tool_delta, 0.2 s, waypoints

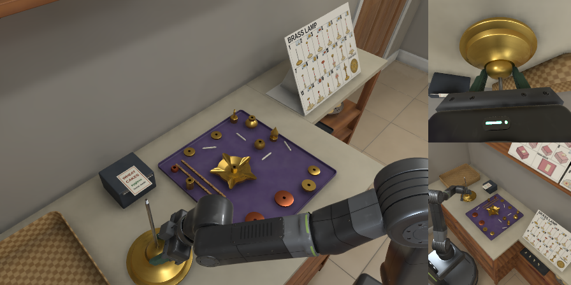R -129 784 385, -61 79 7, -11 0 -99, 57. Base. Camera 835, 1 72 69, 100 -1 0

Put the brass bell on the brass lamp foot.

R500500500500500500519 B500500500
